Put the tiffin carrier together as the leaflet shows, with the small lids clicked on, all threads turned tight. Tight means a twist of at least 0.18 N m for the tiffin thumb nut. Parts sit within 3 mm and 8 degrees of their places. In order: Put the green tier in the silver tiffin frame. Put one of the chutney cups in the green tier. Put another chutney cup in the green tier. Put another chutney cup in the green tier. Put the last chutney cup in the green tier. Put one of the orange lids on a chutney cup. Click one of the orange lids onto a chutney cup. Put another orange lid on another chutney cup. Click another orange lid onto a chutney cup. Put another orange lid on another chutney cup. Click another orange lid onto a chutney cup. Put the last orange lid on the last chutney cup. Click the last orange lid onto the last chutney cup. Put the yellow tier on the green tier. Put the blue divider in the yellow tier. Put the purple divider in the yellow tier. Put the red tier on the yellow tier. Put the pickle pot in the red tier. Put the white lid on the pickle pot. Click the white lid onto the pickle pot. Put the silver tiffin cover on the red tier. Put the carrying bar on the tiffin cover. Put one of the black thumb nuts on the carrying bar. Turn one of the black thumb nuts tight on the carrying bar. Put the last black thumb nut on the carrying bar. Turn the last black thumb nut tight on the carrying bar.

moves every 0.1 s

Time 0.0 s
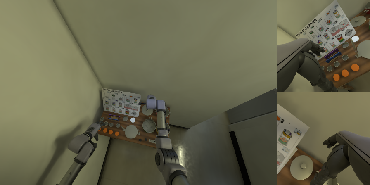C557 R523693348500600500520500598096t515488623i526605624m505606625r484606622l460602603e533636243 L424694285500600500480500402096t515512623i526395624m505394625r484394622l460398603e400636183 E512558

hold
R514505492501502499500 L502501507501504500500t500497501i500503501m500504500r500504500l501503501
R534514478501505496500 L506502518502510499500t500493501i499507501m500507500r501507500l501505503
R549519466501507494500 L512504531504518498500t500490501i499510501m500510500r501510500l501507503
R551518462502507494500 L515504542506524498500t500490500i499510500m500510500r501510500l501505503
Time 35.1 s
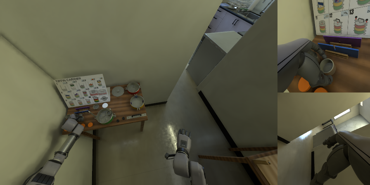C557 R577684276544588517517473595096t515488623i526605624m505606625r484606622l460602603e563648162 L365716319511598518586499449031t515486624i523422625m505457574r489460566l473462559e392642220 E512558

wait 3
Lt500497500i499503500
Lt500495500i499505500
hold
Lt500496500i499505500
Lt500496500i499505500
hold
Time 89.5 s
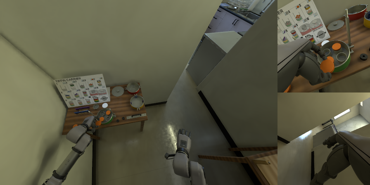C557 R577684276544588517517473595096t515488623i526605624m505606625r484606622l460602603e563648162 L419694305520598503517500402021t515478624i523429625m505455563r488457556l472460551e395641199 E512558

L531493527500531500500
L523498527500531500500
L513508524500530500500
L506516521500529499500
L502523514500524499500
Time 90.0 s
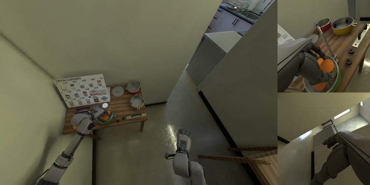C557 R577684276544588517517473595096t515488623i526605624m505606625r484606622l460602603e563648162 L430696317518598492464499407021t515478624i523429625m505455563r488457556l472460551e398645218 E512558

L500524508500517500500
L500517502500509500500
hold
hold
L499500500500500500500
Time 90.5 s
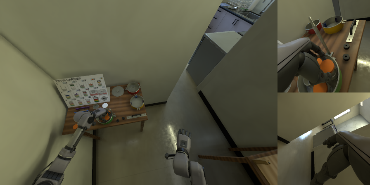C557 R577684276544588517517473595096t515488623i526605624m505606625r484606622l460602603e563648162 L430702319517598489449500414021t515478624i523429625m505455563r488457556l472460551e399646224 E512558

L500500500
L500501500
L500507500
L500515500
L500516500
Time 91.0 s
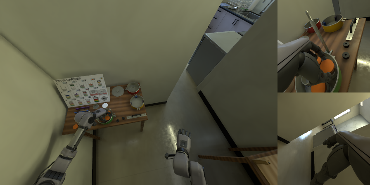C557 R577684276544588517517473595096t515488623i526605624m505606625r484606622l460602603e563648162 L430706319518598489449500414021t515478624i523429625m505455563r488457556l472460551e401647224 E512558

L500513500
L499509500501500500500
L500506499
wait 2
L500501500t501492499i499508498
L500500500t500500501i500501500
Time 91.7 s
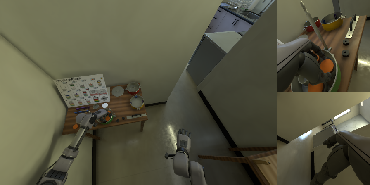C557 R577684276544588517517473595096t515488623i526605624m505606625r484606622l460602603e563648162 L430709319518598490449500414021t515478624i523429625m505455563r488457556l472460551e403648224 E512558

L500499499t500501500i500499500
L500498499
L500493500t500500499i500499500
L500488500t500501500i500499500
L500490500t500502500i500498500
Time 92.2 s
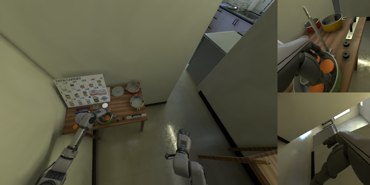C557 R577684276544588517517473595096t515488623i526605624m505606625r484606622l460602603e563648162 L430706319518598490449500414024t514480624i523426626m505455563r488457556l472460551e401647224 E512558

hold
Lm500501504r500502504l500501503
Lm500502507r500503506l501502505
Lt501498500i500502500m500501511r500502510l501502508
L501500501t501495500i500505500r500501507
